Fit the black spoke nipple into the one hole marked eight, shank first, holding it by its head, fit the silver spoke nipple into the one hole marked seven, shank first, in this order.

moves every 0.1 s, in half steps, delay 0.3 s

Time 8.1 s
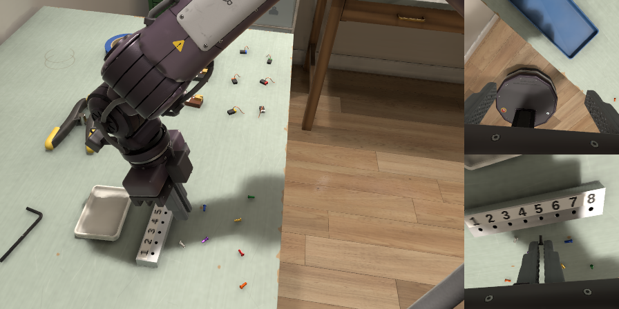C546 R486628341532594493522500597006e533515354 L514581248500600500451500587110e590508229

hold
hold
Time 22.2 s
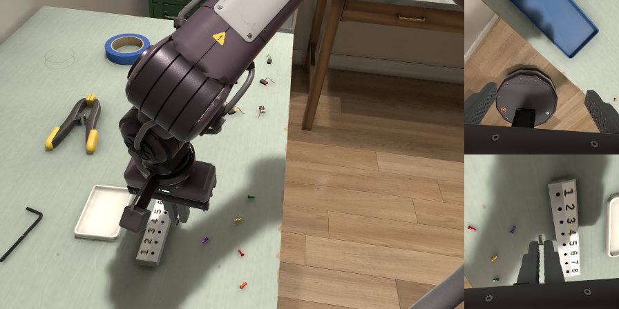C546 R485624338506599515405500533006e537515362 L514581248500600500451500587110e590508229

R506510508509598488500
R504510502506586491500
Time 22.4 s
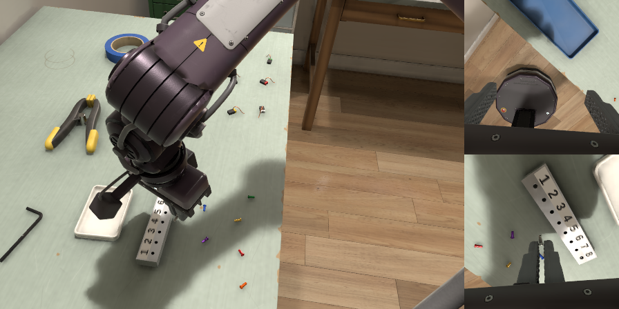C546 R485625340514598516425500566006e534517361 L514581248500600500451500587110e590508229

R504508502501574492500e489520496
R503506500500558493500e492512493
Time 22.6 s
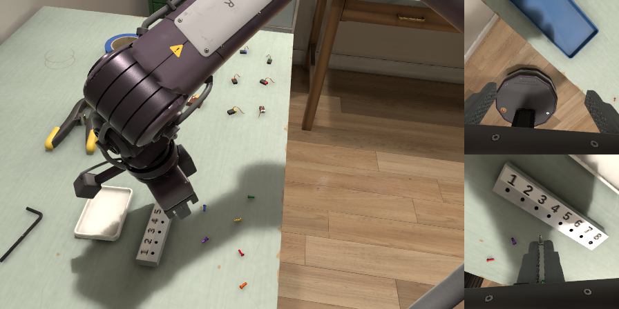C546 R485626341522597513447501585006e532521360 L514581248500600500451500587110e590508229

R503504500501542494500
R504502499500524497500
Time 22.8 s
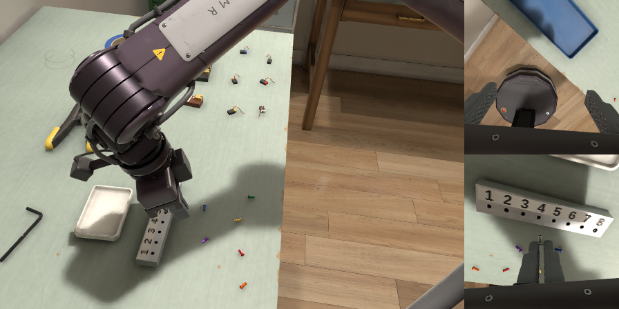C546 R486627341530595505485500599006e530525360 L514581248500600500451500587110e590508229

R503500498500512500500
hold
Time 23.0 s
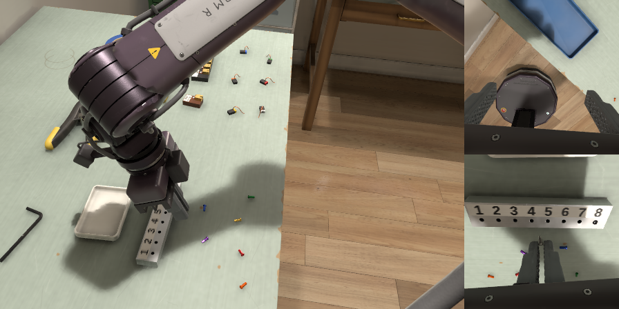C546 R486628341533594498505500600006e530526360 L514581248500600500451500587110e590508229

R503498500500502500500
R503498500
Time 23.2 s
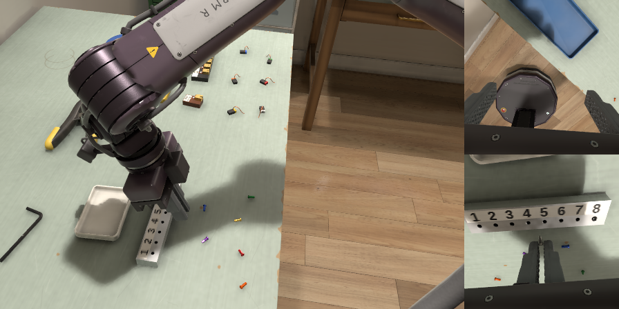C546 R486629341534594496513500599006e530527361 L514581248500600500451500587110e590508229

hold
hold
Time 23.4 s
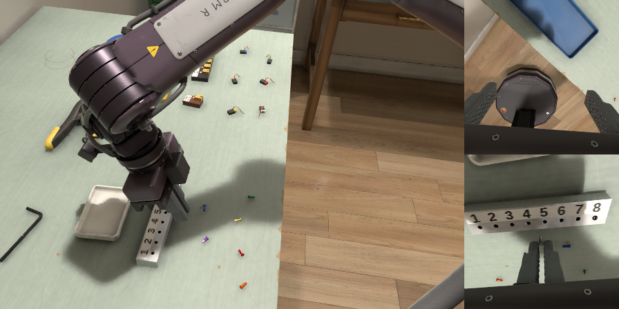C546 R486629341533594495514500599006e530527361 L514581248500600500451500587110e590508229

R502508499
R502518499500498500500
R500520500
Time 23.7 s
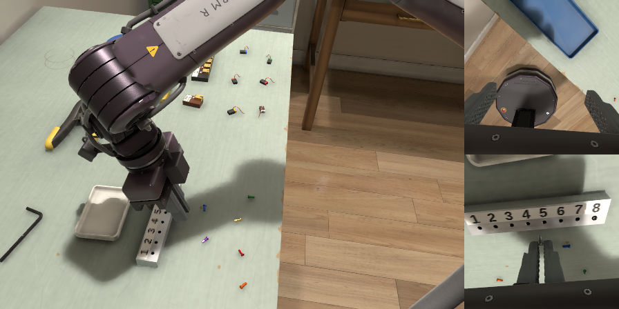C546 R485629341534594495515500599006e530527361 L514581248500600500451500587110e590508229

R500514500
R501508502
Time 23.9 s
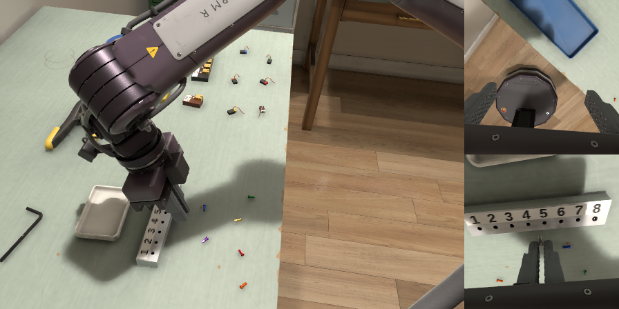C546 R485630341534594495514500599006e529528361 L514581248500600500451500587110e590508229

R501500502
R502494499500500503500
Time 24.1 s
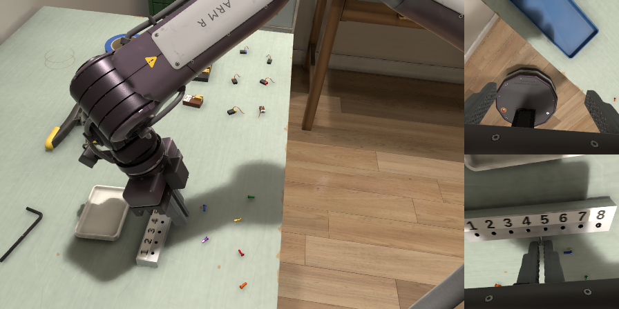C546 R485632341534594496514500599006e529529360 L514581248500600500451500587110e590508229

R502490499500500507500
R500488500502500513500
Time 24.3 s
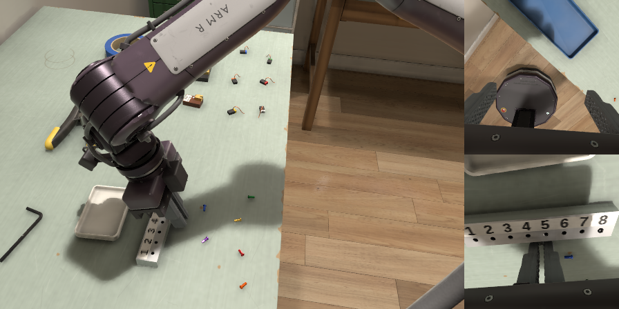C546 R485634341534594495514500599006e528530360 L514581248500600500451500587110e590508229

R498488501503500518500
R497488502504500522500
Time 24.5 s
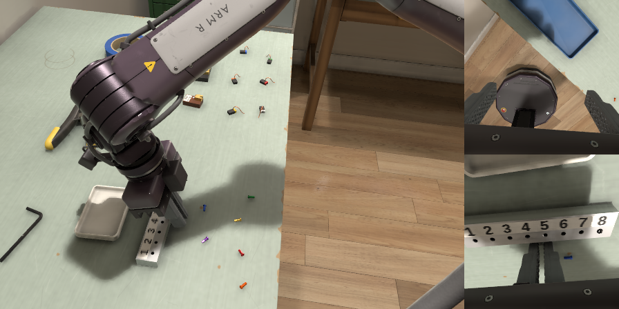C546 R485633341533594495514500599006e529530360 L514581248500600500451500587110e590508229

R496490501502500523500
R497492500503500520500
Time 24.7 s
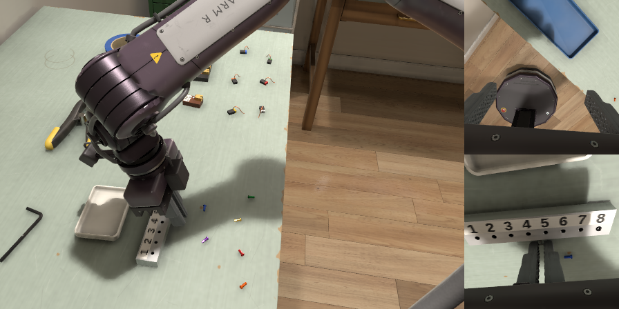C546 R484632341529596496514500599006e530528363 L514581248500600500451500587110e590508229

R497494500503500518500
R499494498502500513500
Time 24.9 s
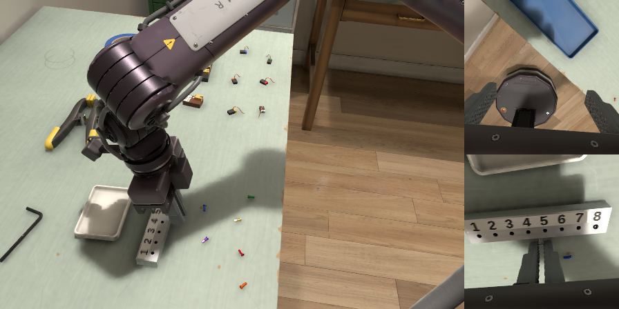C546 R484631342521598497514500599006e533527368 L514581248500600500451500587110e590508229

R500494500
R503492500500500503500
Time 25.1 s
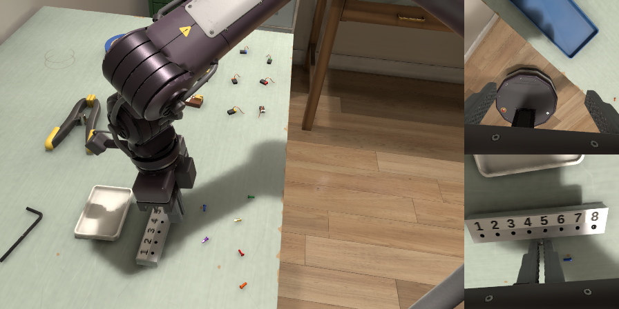C546 R483631342513599498514500599006e536527372 L514581248500600500451500587110e590508229

R504486502
R503486510500500497500
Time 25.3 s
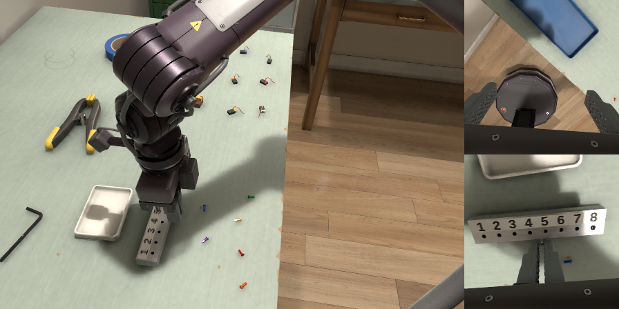C546 R482630342508600499514500599006e537527374 L514581248500600500451500587110e590508229

R501488519500500493500
R497492527499500488500
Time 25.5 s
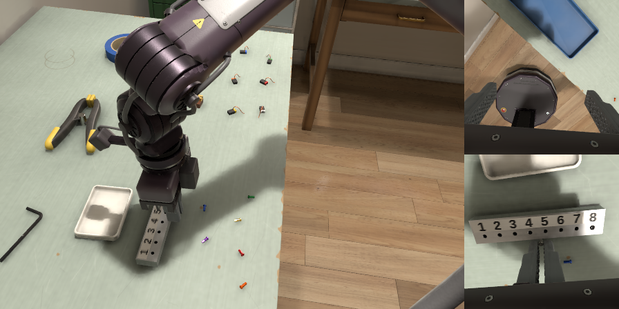C546 R482630342507600499514500599006e538527375 L514581248500600500451500587110e590508229

R497498532498500487500
R497500530499500488500
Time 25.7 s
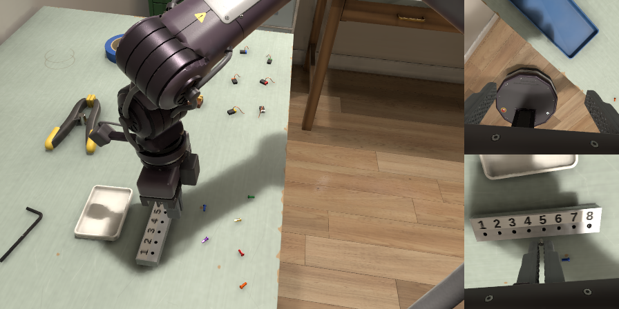C546 R482628343508600499514500599006e538526375 L514581248500600500451500587110e590508229

R498500521500500493500
R502500513
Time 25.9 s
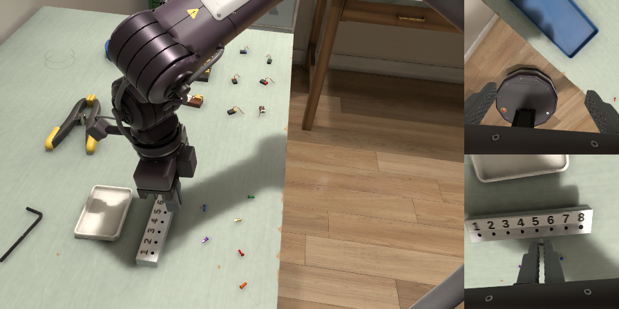C546 R482627346512599498514500599006e537526374 L514581248500600500451500587110e590508229

R503500508
hold
